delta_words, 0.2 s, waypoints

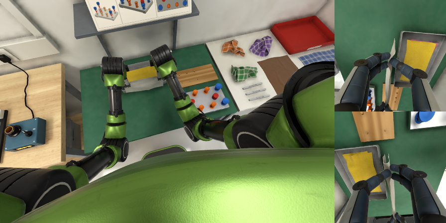R -44 666 482, 0 100 -1, 26 -1 -97, 0, tips 0 -7 143, 12 7 144, -12 8 145. L -235 667 432, 0 100 -1, -25 1 97, 0, tips 0 7 143, 12 -8 145, -12 -8 145. Base. Head -15 69. Camera 1630, 0 93 36, 100 0 0

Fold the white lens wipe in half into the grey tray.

R left 2 near 1 tipaway 0t500509496i500493497m500491497 L left 2 near 1 tipaway 0 open 1t500490496i500509496m500509496 B500501500
